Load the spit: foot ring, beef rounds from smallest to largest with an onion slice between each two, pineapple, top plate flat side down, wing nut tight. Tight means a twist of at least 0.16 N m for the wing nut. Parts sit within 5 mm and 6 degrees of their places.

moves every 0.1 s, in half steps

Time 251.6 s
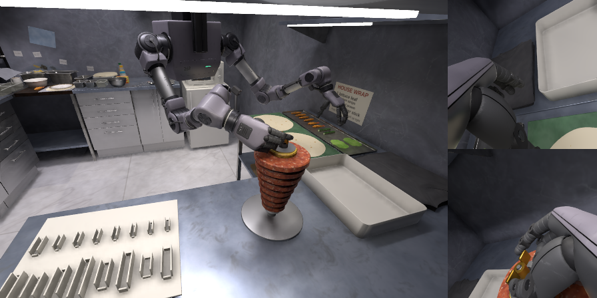C530 R544566385588537529531499405018t511523624i523570626m505544575r489540567l473538560e457586458 L633596493500600500437500578096t515512623i526395624m505394625r484394622l460398603e563584560

R497512500505514496500t505519496i498482495m500500497r500500497l500500497
Rt507531491i498471489
Rt508537487i497466485m500500497r500500497l500500497
Rt509532489i498475489m500500497r500500497l500500498
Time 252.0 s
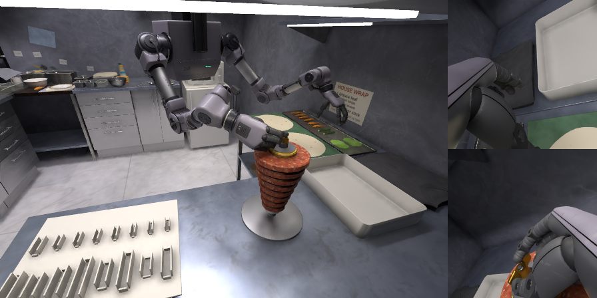C530 R544565385590534526528500404009t508525624i521555622m505544571r489540563l473538556e457587460 L633596493500600500437500578096t515512623i526395624m505394625r484394622l460398603e563584560

R500516497t508523493i499492497m500500497r500500497l500500498
Rt508515497i500499500m500500497r500500497l500500498
R501516496499498504500t507510498i500504501m500500497r500500497l500500498
R502516494498490509500t507507499i500506502m500500497l500501498
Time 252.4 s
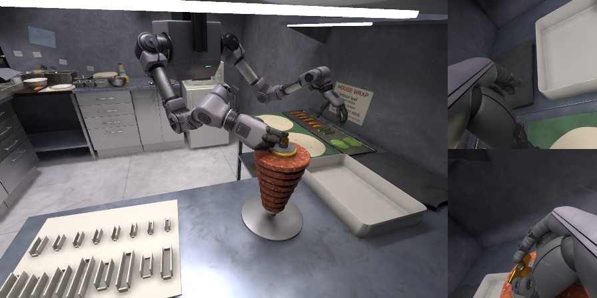C530 R544565385589535528530499405009t509526624i521555622m505544567r489540559l473538554e457587460 L633597493500600500437500578096t515512623i526395624m505394625r484394622l460398603e563584560

R503514492495480514500t507505500i501508503m500500497r500501498l500501498
R504514491495474516500t506504500i501509503
R504510491495472516500t504503500i501510504m500500501r500501501l500500501
R505506494494474515500t502502500i501512504m500500506r500499505l500499505
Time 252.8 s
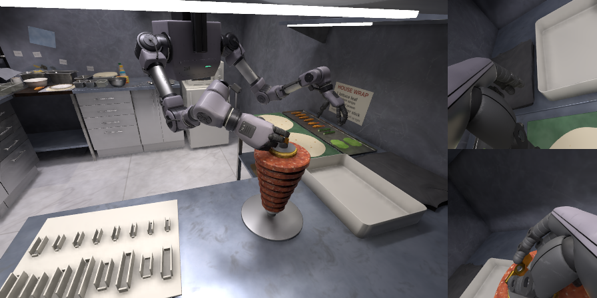C530 R544565384579545541547499412008t514526624i521554621m505544566r488541559l473539553e457581451 L632597493500600500437500578096t515512623i526395624m505394625r484394622l460398603e563584560

R501494496494482511500t501497500i501516504r500498507l500499507
R497482498498490506500t500499500i501514504m500500506r500499506
R473476500500494503500t500496500i501513502m500500504
R442476502t500499500i500503501m500500503r500501502
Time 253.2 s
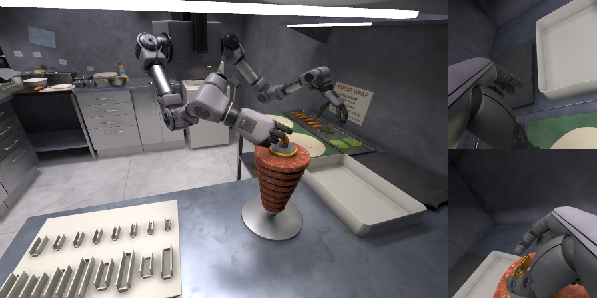C530 R540562384575548546553499415018t515524624i523571626m505543573r489540565l473538560e456578446 L633596493500600500437500578096t515512623i526395624m505394625r484394622l460398603e563584560

R414486502t500496500i500503500
R400492504t500498500i500499500
R396492503t500495500i500503500
R399492503t500499500i500501500
